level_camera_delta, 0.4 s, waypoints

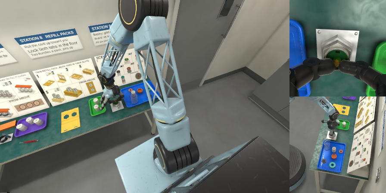R -235 776 560, 0 100 0, -92 0 -39, 5, tips 0 -17 159, 30 114 166, 0 12 160, -30 106 171. Camera 844, 0 79 62, 100 0 0

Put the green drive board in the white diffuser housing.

R500500502500500500495t500504498i500500500m500494497r500500500
